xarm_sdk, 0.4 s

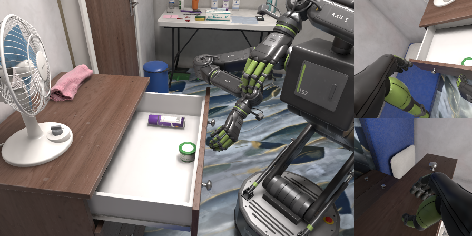R 433 -168 786, 54 -55 -64, 58 79 -20, 47, tips 15 16 124, 21 78 125, 4 78 125, -13 79 122, -28 80 109. L 425 -34 1093, 0 0 -100, -100 0 0, 96, tips 15 12 123, 21 -106 124, 4 -106 125, -13 -107 122, -28 -104 102. Camera 1019 382 1445, -49 -66 -57, -80 60 0
right.set_servo_cartesian([432.9, -168.1, 785.6, -162.6, 48.1, 157.0])
right.set_gripper_position(419)
right.move_thumb(15.0, 15.7, 124.1)
right.move_index(21.0, 78.0, 125.2)
right.move_middle(4.4, 78.0, 125.4)
right.move_ring(-12.6, 78.5, 121.7)
right.move_little(-27.5, 80.4, 109.3)
left.set_servo_cartesian([425.4, -33.6, 1093.2, 179.9, 0.0, -89.9])
left.set_gripper_position(850)
left.move_thumb(15.1, 12.0, 123.1)
left.move_index(21.1, -105.7, 124.2)
left.move_middle(4.0, -106.2, 125.3)
left.move_ring(-12.5, -106.9, 121.5)
left.move_little(-28.1, -104.4, 102.2)

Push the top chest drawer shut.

right.set_servo_cartesian([466.1, -202.4, 785.6, -161.2, 49.9, 158.1])
right.set_gripper_position(422)
right.move_thumb(15.1, 15.4, 124.1)
right.move_index(21.0, 78.4, 125.3)
right.move_middle(4.3, 78.0, 124.9)
right.move_ring(-12.7, 78.9, 121.7)
right.move_little(-27.5, 80.3, 109.3)
left.set_servo_cartesian([423.4, -31.6, 1093.9, 179.9, 0.0, -89.9])
